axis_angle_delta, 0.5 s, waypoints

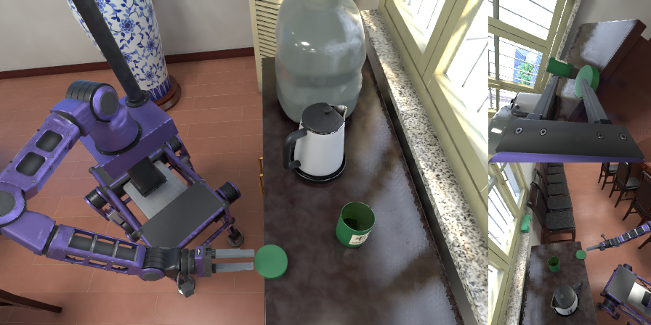R 591 35 71, 63 75 -18, 12 -32 -94, 44. Camera 828 -73 835, -50 33 -80, 68 72 -13

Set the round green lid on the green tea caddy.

position: -1.9 -1.5 -4.2; rotation: 0.91 0.37 0.17 20.1
